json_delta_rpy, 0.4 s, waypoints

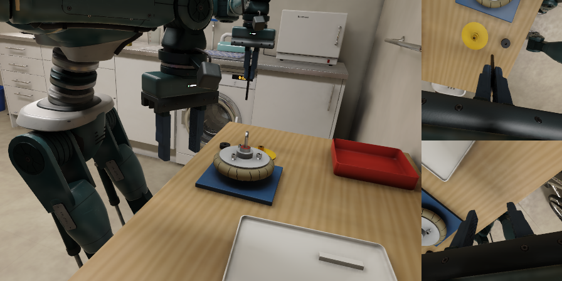R 351 -313 173, -1 0 -100, -63 -78 1, 49. L 434 97 232, 0 -1 -100, -99 10 0, 5. Base. Camera 463 -737 371, -14 91 -38, 98 17 6

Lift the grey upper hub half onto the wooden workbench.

{"right": {"position": {"x": 45.6, "y": 103.8, "z": -8.9}, "rotation": {"roll": -0.1, "pitch": 0.2, "yaw": 12.2}}, "left": {"position": {"x": 4.4, "y": 102.5, "z": 2.0}, "rotation": {"roll": 0.2, "pitch": 0.1, "yaw": 0.0}, "grip": 0.00}}
